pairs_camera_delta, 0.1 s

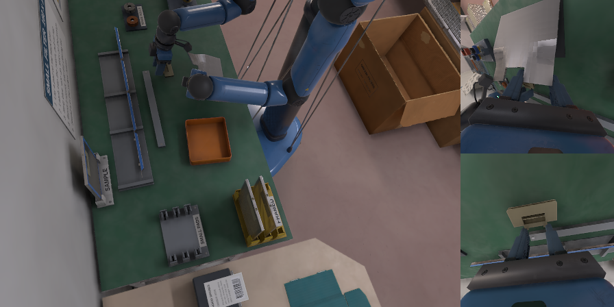R -280 -330 1257, -35 46 82, 29 88 -38, 35. L -135 -257 1183, -21 -26 94, -24 95 21, 52. Base. Camera 1082, 12 -41 -90

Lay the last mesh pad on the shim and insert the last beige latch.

R: position x=+0 y=+0 z=+0 rotation rx=+0.3 ry=+0.0 rz=+0.6 grip=-6 | L: position x=+0 y=+0 z=+0 rotation rx=+0.4 ry=+0.2 rz=-0.1 grip=-5 | base forward=+0 left=+0 turn_left=+0.0
